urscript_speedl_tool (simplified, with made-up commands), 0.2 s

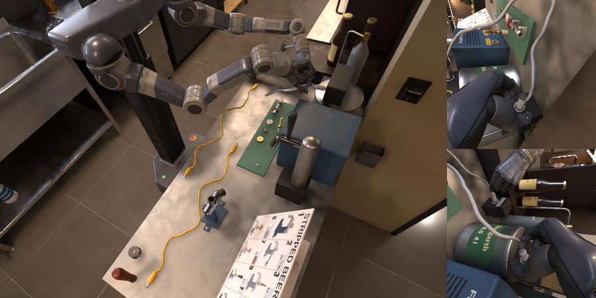R 246 666 706, 61 72 -34, 49 0 87, 14, tips 15 26 124, 15 67 125, 7 44 74, -10 40 66, -22 39 60. L 328 832 919, 60 74 -30, 51 -7 85, 13, tips 15 -27 125, 18 -65 125, 6 -44 74, -10 -40 66, -21 -39 59. Base. Camera 893, -8 83 56, 100 9 0

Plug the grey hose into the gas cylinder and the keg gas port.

right: speedl(in_tool([0.001, 0.000, -0.003, 0.00, 0.00, 0.00]), a=5)
right: rq_move(217)
right: set_thumb([0.000, 0.000, 0.000])
right: set_index([0.000, 0.000, 0.000])
right: set_middle([0.000, 0.000, 0.000])
right: set_ring([0.000, 0.000, 0.000])
right: set_little([0.000, 0.000, 0.000])
left: speedl(in_tool([0.013, 0.002, 0.012, 0.00, 0.00, 0.00]), a=5)
left: rq_move(207)
left: set_thumb([0.000, 0.000, 0.000])
left: set_index([-0.006, -0.009, -0.003])
left: set_middle([0.000, 0.000, 0.000])
left: set_ring([0.000, 0.000, 0.000])
left: set_little([0.000, 0.000, 0.000])
set_base([0.000, 0.000, 0.00])
